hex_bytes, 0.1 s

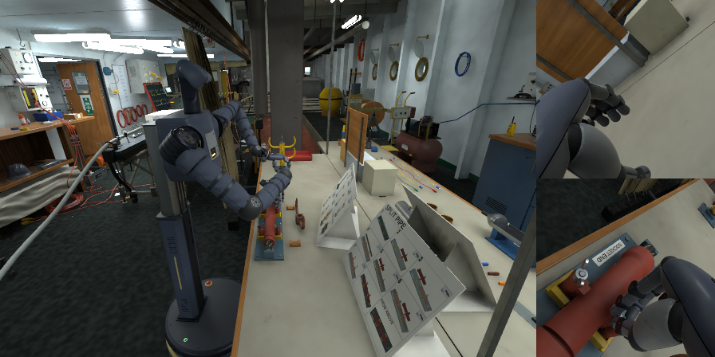R 16 627 1210, 0 100 0, -29 0 96, 0, tips 15 39 124, 23 52 126, 4 56 124, -13 52 122, -28 50 109. L 78 546 1537, 36 91 21, -91 39 -14, 63, tips 15 -8 124, 20 -86 125, 4 -86 125, -12 -87 121, -27 -88 110. Base. Camera 708, -1 37 93, 100 3 0

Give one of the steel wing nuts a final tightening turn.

8018127FF8147F49B3FFB800800800800800800800800800800800800800800800800800800800800800557800800800800800800800800800800800800800800800800800800
